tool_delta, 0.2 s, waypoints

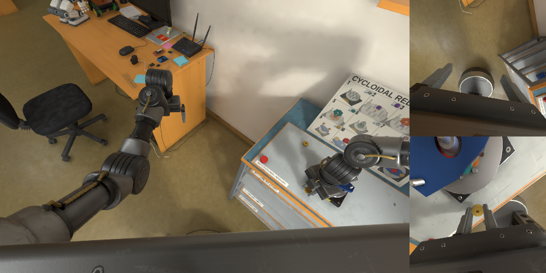R 408 725 228, 0 100 0, 26 0 -97, 24. L -150 619 494, 0 100 0, 100 0 5, 110. Base. Camera 767, 0 83 55, 100 0 0

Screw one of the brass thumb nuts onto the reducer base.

R512504469500500504476 L500500500
